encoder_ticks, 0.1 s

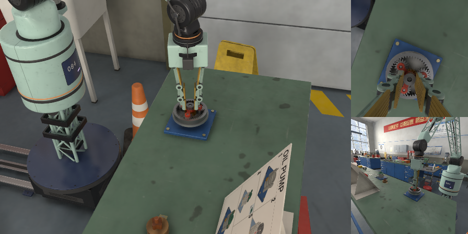R joints 19 40 107 0 33 57, 734 -241 96, 0 0 -100, 97 25 0, 27. Torso joints 155. Camera 1037 -1242 952, -25 71 -66, 95 29 -5
2262,2499,3270,2045,2422,2694,27,155

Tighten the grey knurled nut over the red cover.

2262,2498,3269,2044,2424,2939,0,155
